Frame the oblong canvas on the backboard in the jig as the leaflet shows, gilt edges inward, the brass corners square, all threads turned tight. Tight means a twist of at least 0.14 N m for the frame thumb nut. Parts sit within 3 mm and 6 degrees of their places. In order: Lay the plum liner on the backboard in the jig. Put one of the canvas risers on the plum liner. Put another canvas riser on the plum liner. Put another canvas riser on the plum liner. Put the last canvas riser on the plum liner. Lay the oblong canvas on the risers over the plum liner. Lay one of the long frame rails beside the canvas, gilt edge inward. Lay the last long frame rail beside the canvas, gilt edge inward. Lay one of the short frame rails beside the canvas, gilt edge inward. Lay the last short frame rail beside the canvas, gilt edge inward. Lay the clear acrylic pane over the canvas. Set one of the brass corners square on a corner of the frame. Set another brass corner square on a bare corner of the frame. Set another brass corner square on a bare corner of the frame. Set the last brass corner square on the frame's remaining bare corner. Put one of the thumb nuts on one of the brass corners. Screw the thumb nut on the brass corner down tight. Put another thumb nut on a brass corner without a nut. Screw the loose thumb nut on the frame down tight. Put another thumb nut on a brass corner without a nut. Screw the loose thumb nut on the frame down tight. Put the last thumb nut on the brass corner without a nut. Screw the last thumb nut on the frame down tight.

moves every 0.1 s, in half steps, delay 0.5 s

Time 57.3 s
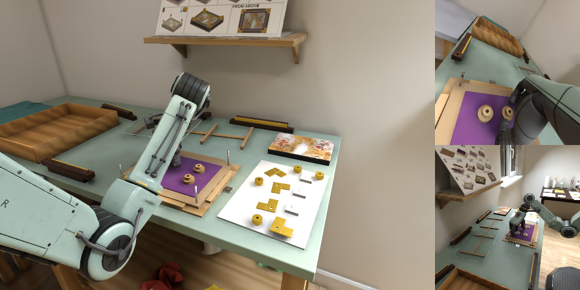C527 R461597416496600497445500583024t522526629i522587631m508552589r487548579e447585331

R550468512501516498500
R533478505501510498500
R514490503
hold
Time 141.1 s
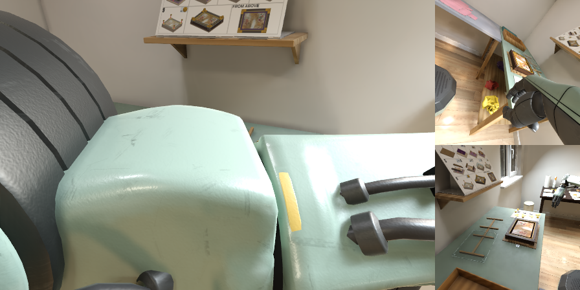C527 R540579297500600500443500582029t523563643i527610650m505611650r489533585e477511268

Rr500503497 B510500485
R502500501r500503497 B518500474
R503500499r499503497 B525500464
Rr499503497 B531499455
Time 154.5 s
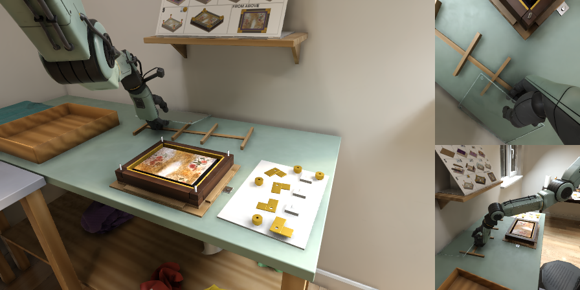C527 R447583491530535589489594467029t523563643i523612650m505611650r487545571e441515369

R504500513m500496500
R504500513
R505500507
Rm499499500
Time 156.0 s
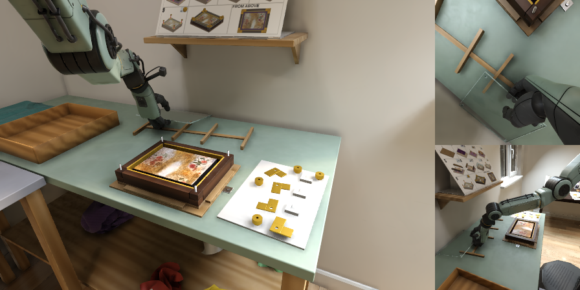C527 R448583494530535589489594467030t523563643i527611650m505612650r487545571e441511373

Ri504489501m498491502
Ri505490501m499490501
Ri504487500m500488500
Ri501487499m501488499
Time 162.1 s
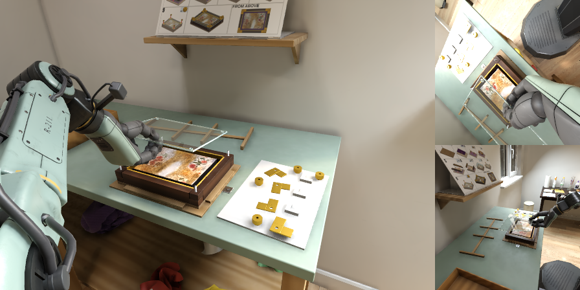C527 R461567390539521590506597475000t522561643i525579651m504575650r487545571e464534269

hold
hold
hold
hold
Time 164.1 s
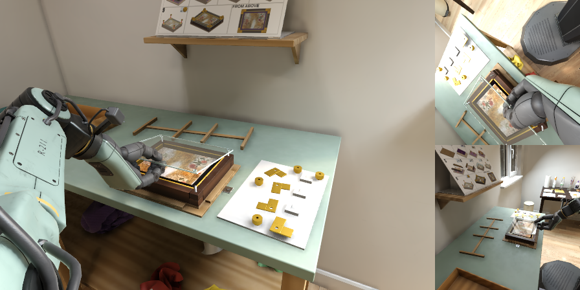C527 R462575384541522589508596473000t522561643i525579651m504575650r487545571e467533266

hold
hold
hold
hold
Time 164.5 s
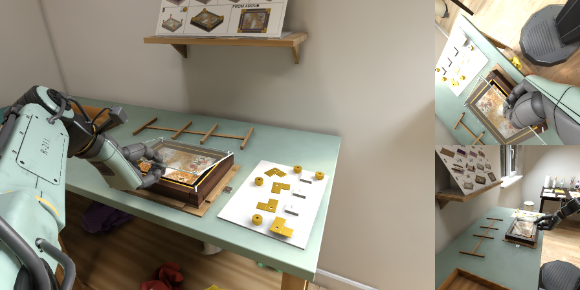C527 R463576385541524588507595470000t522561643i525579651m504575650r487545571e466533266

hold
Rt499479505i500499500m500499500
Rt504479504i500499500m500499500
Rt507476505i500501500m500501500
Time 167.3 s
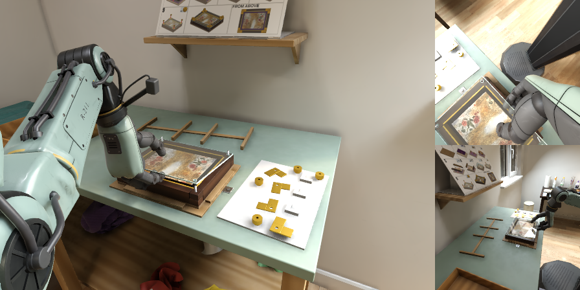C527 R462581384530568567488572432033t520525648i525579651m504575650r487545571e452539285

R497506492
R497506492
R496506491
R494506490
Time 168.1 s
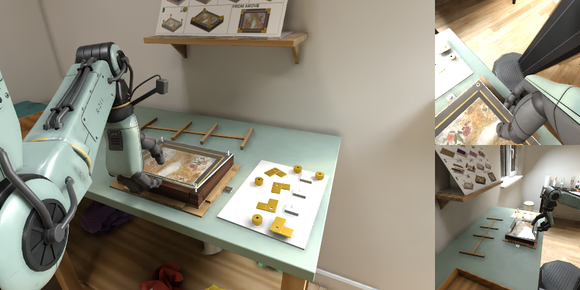C527 R461585381525579556484561422031t520525648i525574650m504575650r487545571e451540291

R493444483520500492500t500497500
R493444487517500493500
R496466494509500496500
R500490500
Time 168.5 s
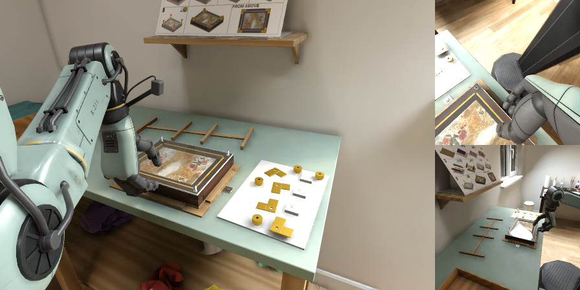C527 R460583379526578557484562423032t520525648i525578651m504575650r487545571e452540288

hold
R500500500
hold
Rt499495501i499507501m500496497
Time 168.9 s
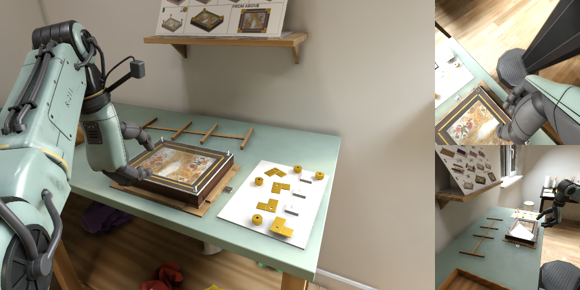C527 R458571375530568567488572432035t520522648i525578651m504575650r487545571e455538280

Rt500485502i498522502m502483483r500501502
Rt500478502i496535500m503479462r500502505
Rt500472498i495535496m502486452r500503507
Rt500480497i496523495m501496465r500502507
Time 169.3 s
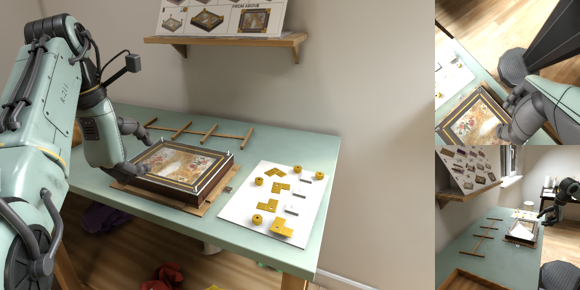C527 R458570375531567567488573433035t520522648i525578651m504575650r487545571e455538280

Rm501499483
Rm501499493
Rm500500495
hold
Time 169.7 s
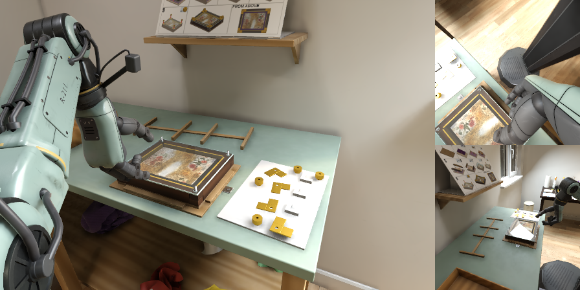C527 R458570375531567567489573433059t520503650i522609653m507554619r487546574e455538280

hold
hold
R518506509504518500500t500506501i500499500
R538510517506536501500t500509501i500495501
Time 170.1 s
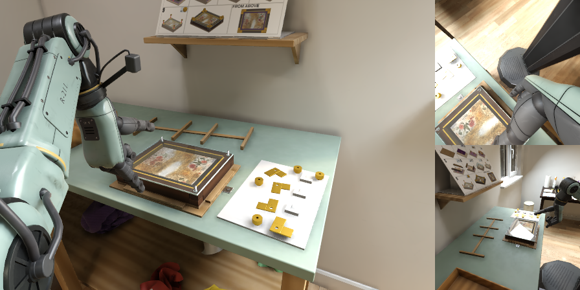C527 R458570375531567567489573433081t519488647i519624649m508552593r487548580e455538280

R553512524504548506500t500511501i500493501
R562514529504554511500t500511500i500491501
R566514529504556513500t500511500i500490500
R564514528507556517500t500511500i500490500
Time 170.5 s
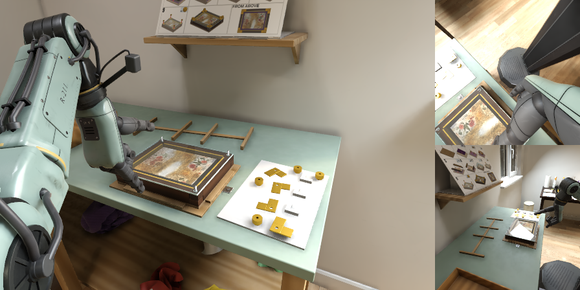C527 R460570376534566567485574434080t519489648i519624649m508553590r487548580e455538280

R564514528506554519500t500509497i500490500
R567512527506552523500t500510490i500490496
R567510527508550524500t501511483i500490490
R567512527508548524500t502507485i502490485
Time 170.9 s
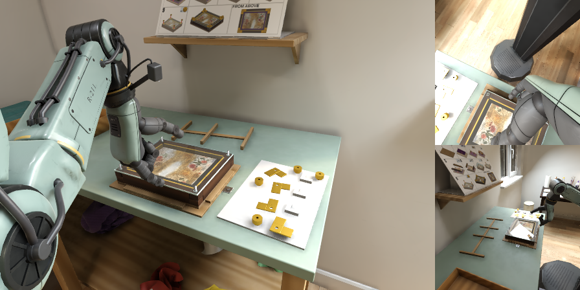C527 R474574381553568551455573449059t520504649i519612650m508553590r487548580e450540290

R564512528506546528500t502504490
R563510525503544530500t501502496i502497492
R563510525503542530500t500503498i499500501
R563510525503542530500t500506498i500496502m500500497r500501498
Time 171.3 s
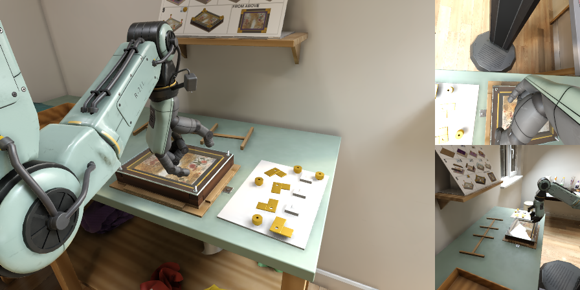C527 R489577386558575532428565477037t520518639i520597645m508552590r487548580e451541303

R564510523498544530500t499499502i500499500m500500499r500501500
R563510522495542531500t500502502i501494496m500500499r500500499
R563510525493542532500t500497500i500501495m500500502r500500501
R565510526493546532500i500501497
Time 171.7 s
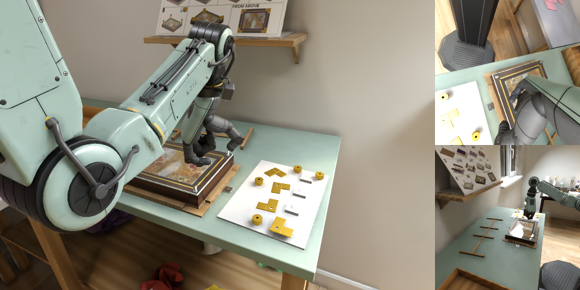C527 R503580391547587516412546507029t522523629i521591633m508552590r487548580e459539316

R566512524496548530500
R569516523499550524500
R570520522506552519500
R566528520514552512500
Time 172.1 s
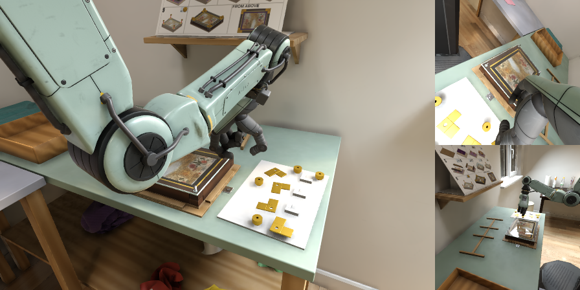C527 R515583395529596502410527533025t522525630i522587632m508552588r487549579e470536324

R549538514515538505500
R528544507510522503500
R510530503
R502510501502502496500
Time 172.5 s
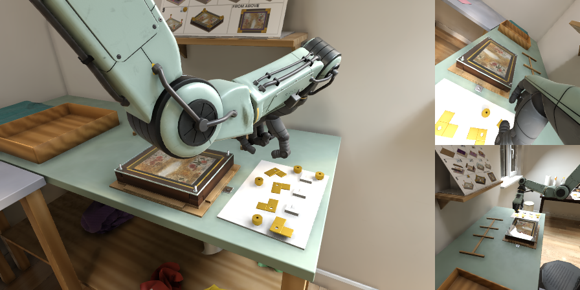C527 R531587401504600493428508569028t522523628i522589630m508553590r487549580e488528333

hold
hold
hold
hold
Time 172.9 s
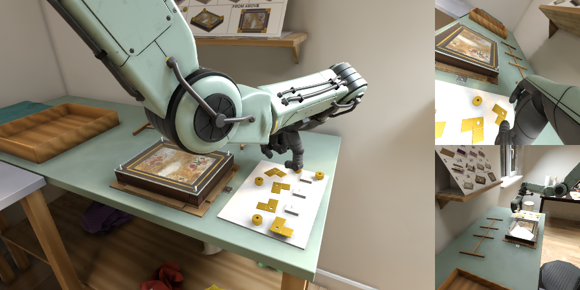C527 R538594403498600499443500582028t522523628i522589630m508553590r487549580e491527331

hold
R496518500
R496536500
R496538500502498501500
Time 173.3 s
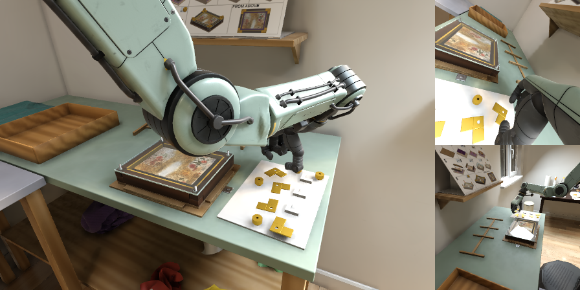C527 R538595403500600500443500582028t522523628i522589630m508553590r487549580e491528331

R500528500
R502514501501500498500
R500504500
Ri500501501
hold
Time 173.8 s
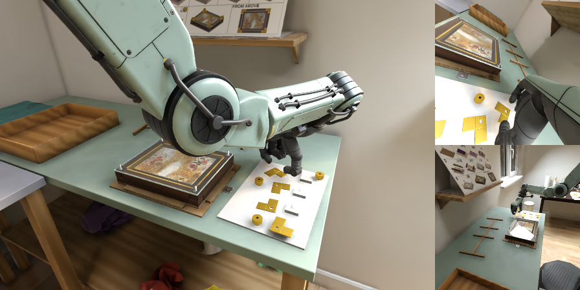C527 R537600403500600500443500582028t522523628i522589630m508553590r487549580e491528331

hold
Rt500503500i500498501
Rt500504500i500496501
Rt500504500
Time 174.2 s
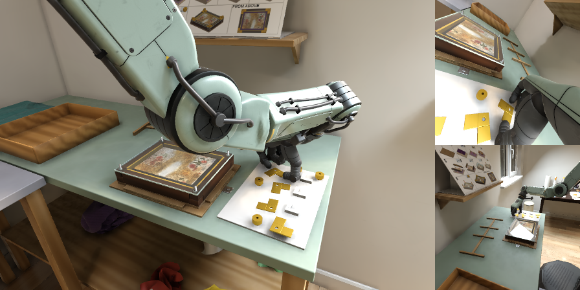C527 R537602403500600501442499582028t522523628i522589629m508553590r487549580e491527331

Rt500504500i500496501
Rt500504500i500496501
Ri500496501
Rt500501499i500498499m500500499r500500499
Rt501504498i501495498m500499496r500500496
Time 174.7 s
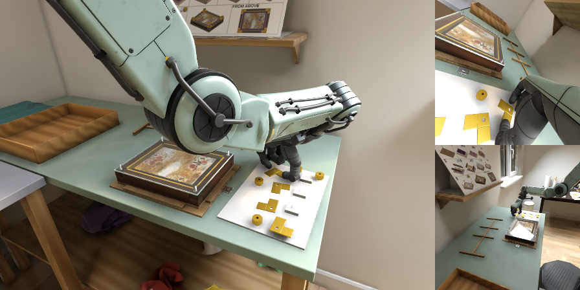C527 R537602403500600501442499582023t522526628i522586629m508553590r487549580e491528331

Rt501508497i501492497
Rm500500496r500500496
R499492497i501491498m501500496r500500497
R499474497m501500496r500500497
R492448503500498500500m500500496r500500497
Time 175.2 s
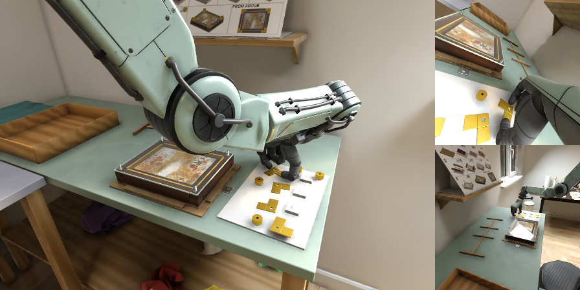C527 R537602403500600501442499582021t522528629i523584630m508553590r487549580e491528331

R478430509500496500500m500500496r500501497
R453430517500492500500
R428446527499488502500m500500497r500501497
R412466532499484502500
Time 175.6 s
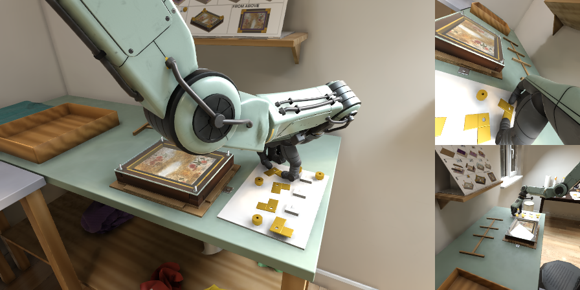C527 R537601403500600500442500582021t522528629i523584630m508552584r487549574e491528331

R406482536499484502500m500501498r499501498
R403492536499484502500
R404496535499482502500
R404498535499482502500m500501499r500501499
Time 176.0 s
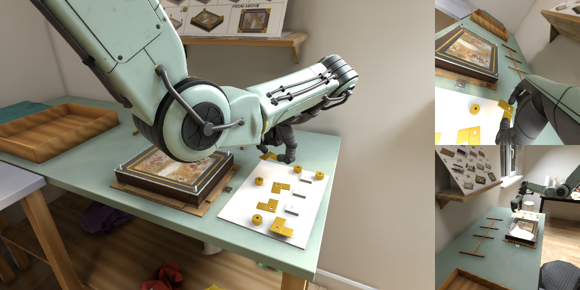C527 R532588405501600501440500580021t522528629i522584630m508552579r487550571e487530330

R404500535502484501500
R406498536502484501500
R404496535501482503500
R403498536501482503500
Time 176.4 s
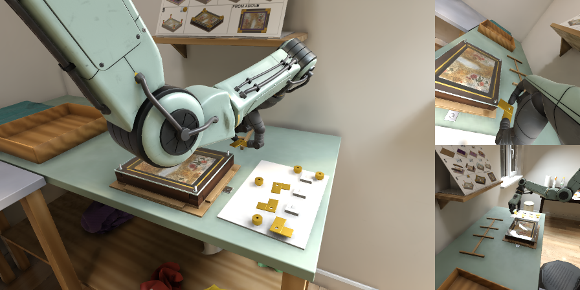C527 R509583414501600500429500571021t522528629i522584630m508553577r486551568e477533332

R403500536502484501500
R406500536502484501500
R406502536501484503500
R419508531501486503500
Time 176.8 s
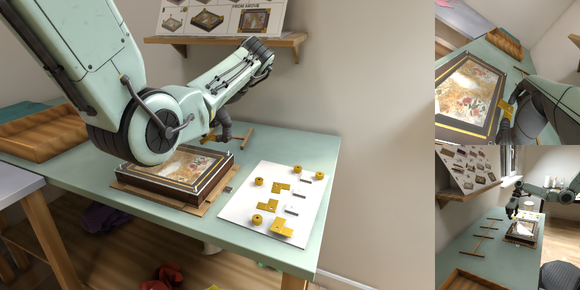C527 R488582422501600500421501561022t522528629i522584630m508554576r486552567e470533335

R443518520502490501500
R470518512502494501500
R488508505
hold
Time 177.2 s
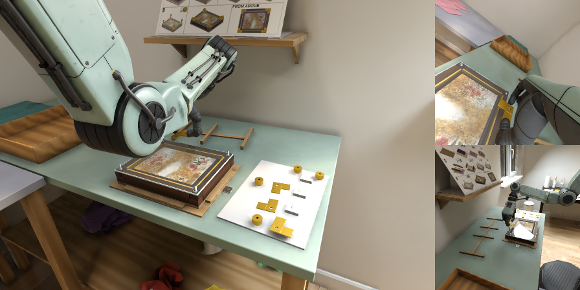C527 R467583430501600500413501550022t522528629i522584630m508554576r486552567e464532340

hold
hold
hold
hold
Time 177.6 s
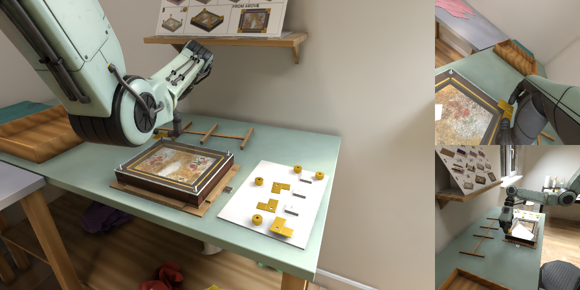C527 R456586434501600500410501544022t522528629i522584630m508554576r486552567e462532343

hold
R503500499497502501500
R504502502495504502500
R504504502496502503500
R502508501
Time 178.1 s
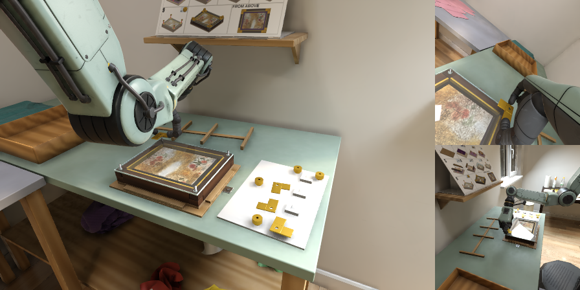C527 R456586434500600500410500544022t522528629i522584630m508554576r486552567e462532343

R500510500
R500510500
R500510500
R500508500
R500508500
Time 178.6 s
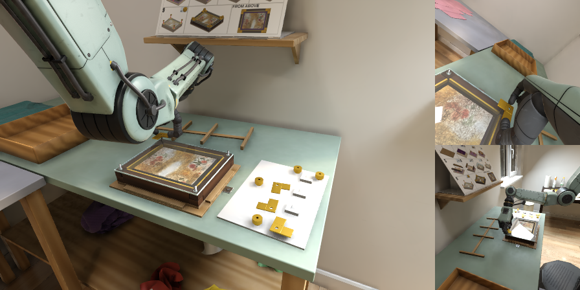C527 R456587435499600498411500545022t522528629i522584630m508554576r486552567e463531344

R501510498
hold
R500502500t500508498i502490496
hold
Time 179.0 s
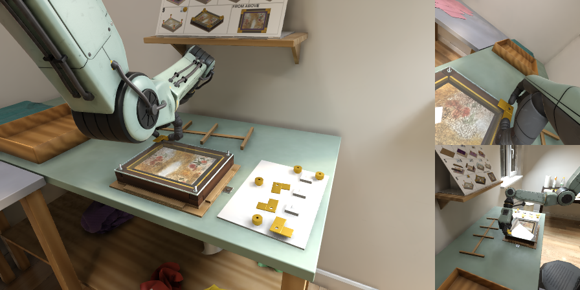C527 R456589435499600498411500545022t522528629i522584630m508554576r486552567e463531344

hold
Rt500506498i501493497
Rt500502499i500498499
Rt500500499i500501500
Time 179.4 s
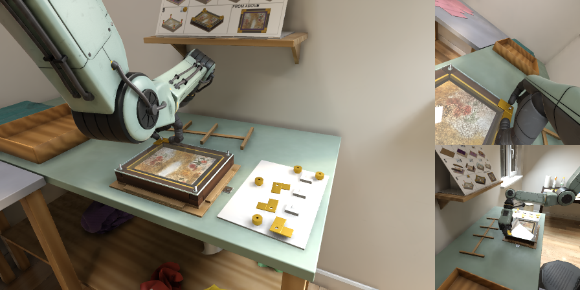C527 R456590435499600498411500545022t522528629i522584630m508554576r486552567e463531344

Rt500499500
Rt500498500i500501500
Rt500497500i499503500m500499503r500499502
Rt500497500i499504500m500499507r500499506
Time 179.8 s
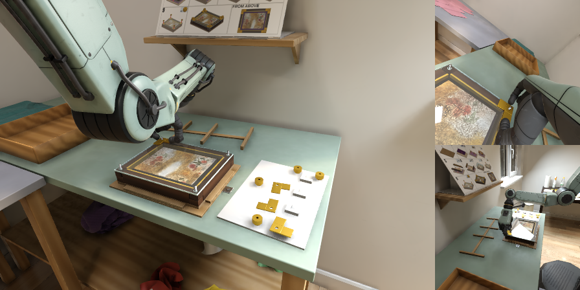C527 R456590435499600498411500545022t522528629i523584630m508554576r486552567e463531344

Rm500500507r500499506
R501498498498502499500m500500507r500499507
R507478495498504499500m500500506r500499506
R520460488500508500500m500499505r500498505
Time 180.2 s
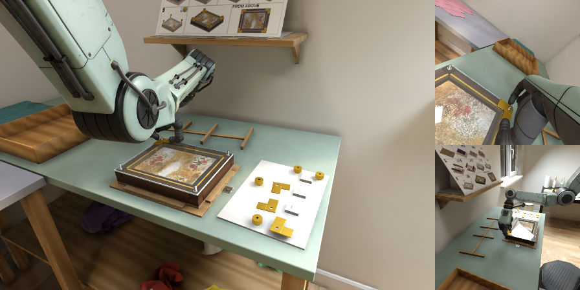C527 R456590435499600498411500545023t522527629i523585630m508554576r486552567e463531344

R547466470502522501500
R573482454500534500500
R586492445499538502500m500500501
R588498446500540500500
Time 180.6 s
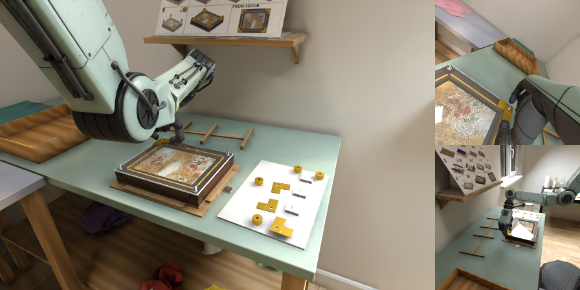C527 R456590434499600497411500546028t522524629i522588630m508553585r486550575e463531343

R586500445498540499500
R586500445498540499500
R588500446499540497500
R588500446499540497500
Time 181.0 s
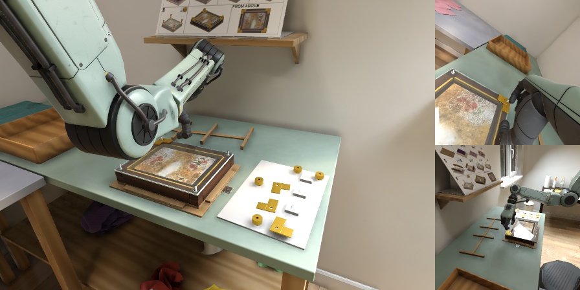C527 R466584428499600498419500559027t522524629i522589630m508552589r486548579e464534336

R588500446499540497500
R588500446499540497500
R588502446499540497500
R588500446499540497500
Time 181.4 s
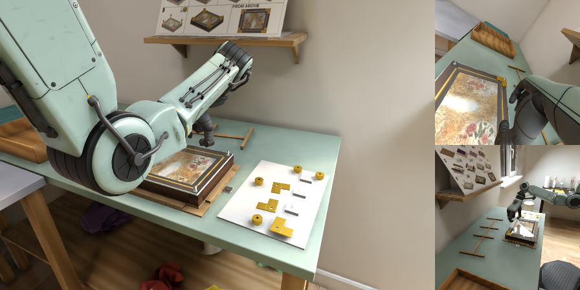C527 R487583415497600499444499583027t522524629i522589630m508552590r486548579e463538320

R586500445498540499500
R588500446499542497500
R590500447499542497500
R588500446499540497500
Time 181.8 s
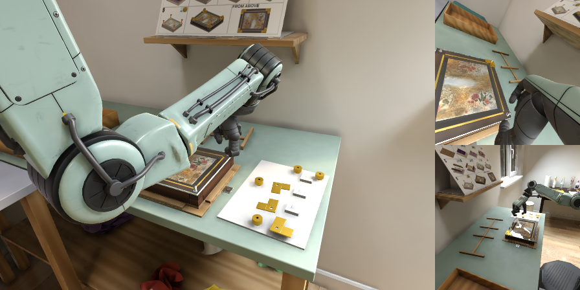C527 R507583402498600500472499596027t522524629i522589630m508552590r486548579e462540313

R588500446497540496500
R587504447496540498500
R587514447498540499500
R581526451499536497500
